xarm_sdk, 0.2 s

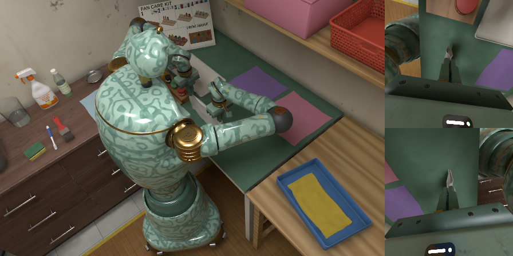R 333 -54 140, 0 7 -100, -100 0 0, 2. L 332 171 139, 0 -9 -100, 100 0 0, 3. Base. Camera -166 -788 1237, 27 56 -79, 80 -59 -14
right.set_servo_cartesian([333.4, -54.0, 139.6, -179.7, 4.3, -90.0])
right.set_gripper_position(19)
left.set_servo_cartesian([331.9, 171.4, 139.0, 179.8, 4.9, 89.9])
left.set_gripper_position(21)
base.move(0.0, 0.0, 0.0)

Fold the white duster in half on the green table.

right.set_servo_cartesian([340.6, -55.4, 131.8, -179.7, 4.3, -89.9])
right.set_gripper_position(18)
left.set_servo_cartesian([339.6, 169.8, 131.2, 179.7, 4.9, 89.9])
left.set_gripper_position(32)
base.move(0.0, 0.1, 0.0)
